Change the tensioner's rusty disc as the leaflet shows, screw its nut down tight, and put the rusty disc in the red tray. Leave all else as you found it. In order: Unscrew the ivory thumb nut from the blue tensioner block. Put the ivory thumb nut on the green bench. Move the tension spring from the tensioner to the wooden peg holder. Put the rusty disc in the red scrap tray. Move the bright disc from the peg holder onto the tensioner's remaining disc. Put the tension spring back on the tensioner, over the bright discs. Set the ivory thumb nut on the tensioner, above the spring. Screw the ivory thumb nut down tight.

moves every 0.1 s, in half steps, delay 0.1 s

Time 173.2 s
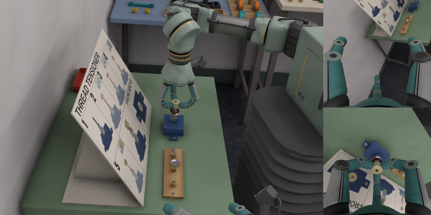C534 R520663493500600500524500403019t500482631i514509631m485508632e527620561 L524632356442544568575496566142t500582647i571459647m429459647e617579347

R501496502500354500500t500509495
R501496502500354500500m513493491
R501496502498354501500
R501496502498354501500
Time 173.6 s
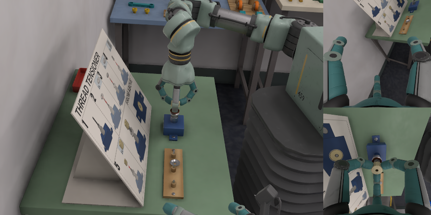C534 R520663493501600500588500452019t500482631i515509631m485508632e528614562 L524632357442544568575496566142t500582647i571459647m429459647e617579347

R501496502498354501500
R501496502498354501500
R501496502498354501500e504476499
R501496502498354501500t500508495i490491492m513494491
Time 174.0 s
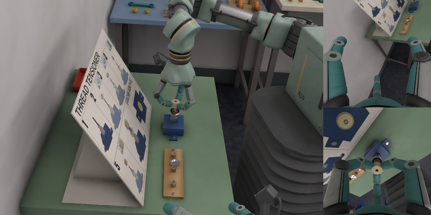C534 R520663493500600500595500531019t500482631i515509631m485508632e529609563 L524632357442544568575496566142t500582647i571459647m429459647e617579347

R501496502501354502500
R501496502501354502500
R501496502500352500500
R501496502498352501500
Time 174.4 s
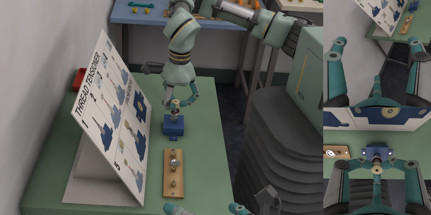C534 R520663493500600500542500591019t500482631i515509631m485508632e530604563 L524632356442544568575496566142t500582647i571459647m429459647e617579347

R501496502498352501500
R501496502498354501500
R503496500500354500500
R503496500500354500500
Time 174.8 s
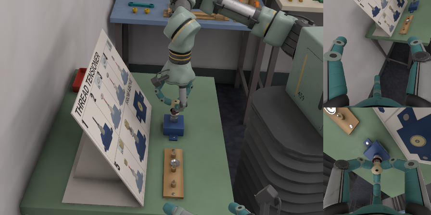C534 R520663493500600499461500592019t500482631i515509631m485508632e531600563 L524632357442544568575496566142t500582647i571459647m429459647e617579347

R503496500500354500500
R503496500500354500500
R503496500500354500500
R503496500500368500500t500504497i495495496m507497496
